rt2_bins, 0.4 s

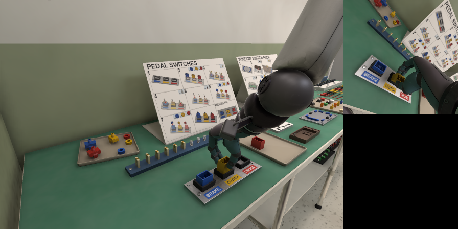R 364 -212 48, -6 -14 -99, 92 -40 0, 16, tips 13 31 123, 23 61 125, 6 62 124, -10 43 56, -22 41 51. Base. Camera 265 191 330, 50 -78 -36, -84 -54 0

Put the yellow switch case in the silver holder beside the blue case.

0 128 127 123 130 128 129 251 128 128 128 128 128 128 128 128 128 128 128 128 128 128 128 128 128 128
